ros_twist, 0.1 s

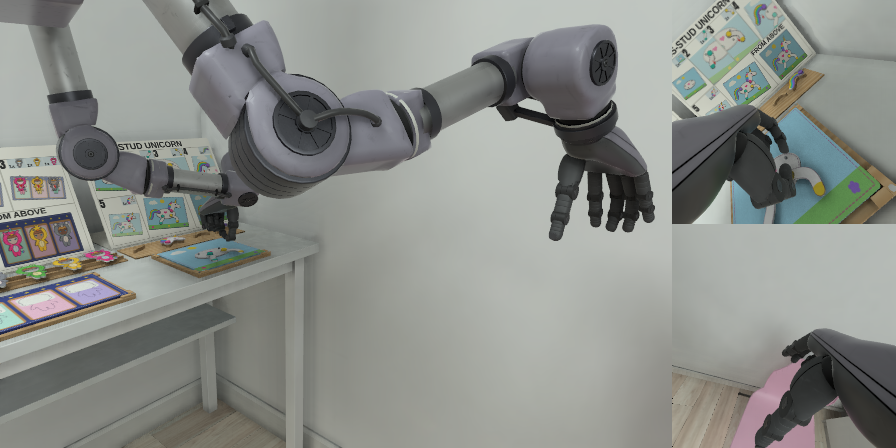R 592 -425 996, 0 0 -100, 100 0 0, 96, tips 15 -12 123, 26 105 124, 5 106 125, -16 106 122, -40 102 103. L 388 358 800, 0 0 -100, 16 -99 0, 7, tips 15 -30 109, 22 -58 111, 5 -45 63, -12 -43 56, -28 -40 51. Base. Camera -8 -731 1143, 54 80 -25, 83 -56 2

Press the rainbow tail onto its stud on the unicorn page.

right_twist: {linear: {x: 0.000, y: 0.000, z: 0.000}, angular: {x: 0.00, y: 0.00, z: 0.00}}
right_gripper: {position: 0.096}
right_thumb: {thumb_x: 0.000, thumb_y: 0.000, thumb_z: 0.000}
right_index: {index_x: 0.000, index_y: 0.000, index_z: 0.000}
right_middle: {middle_x: 0.000, middle_y: 0.000, middle_z: 0.000}
right_ring: {ring_x: 0.000, ring_y: 0.000, ring_z: 0.000}
right_little: {little_x: 0.000, little_y: 0.000, little_z: 0.000}
left_twist: {linear: {x: 0.069, y: 0.216, z: 0.004}, angular: {x: -0.01, y: -0.01, z: -0.39}}
left_gripper: {position: 0.016}
left_thumb: {thumb_x: 0.000, thumb_y: 0.017, thumb_z: 0.000}
left_index: {index_x: 0.006, index_y: -0.018, index_z: -0.005}
left_middle: {middle_x: 0.000, middle_y: 0.007, middle_z: 0.017}
left_ring: {ring_x: 0.000, ring_y: -0.003, ring_z: 0.011}
left_little: {little_x: 0.000, little_y: 0.001, little_z: 0.011}
cmd_vel: {linear: {x: 0.000, y: 0.000}, angular: {z: 0.00}}
